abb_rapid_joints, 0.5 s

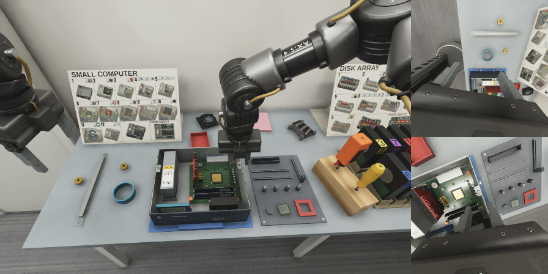R joints 111 7 -126 107 -61 10 12, 493 -126 149, 5 -13 -99, -12 -99 12, 35. L joints 135 44 -122 125 -73 26 -117, 430 311 307, 0 0 -100, 97 -23 0, 87. Torso joints 780. Base. Head -3 47. Camera 130 -4 650, 68 -4 -73, -5 -100 0
T_ROB_R: MoveAbsJ [111.5,7.0,-125.8,106.5,-60.6,9.8,12.0], vmax, fine, tool0;
T_ROB_R: g_MoveTo 35.0;
T_ROB_L: MoveAbsJ [134.6,44.1,-121.9,125.1,-73.3,25.7,-117.3], vmax, fine, tool0;
T_ROB_L: g_MoveTo 87.3;
Set_torso [780.3];
Set_base [0.0,0.0,0.0];
Set_head [-2.9,47.0];

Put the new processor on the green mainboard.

T_ROB_R: MoveAbsJ [108.0,13.9,-128.0,119.2,-64.9,0.9,-36.2], vmax, fine, tool0;
T_ROB_L: MoveAbsJ [134.4,44.1,-121.9,125.2,-73.2,25.5,-117.2], vmax, fine, tool0;
Set_torso [781.5];
Set_head [-2.8,47.0];
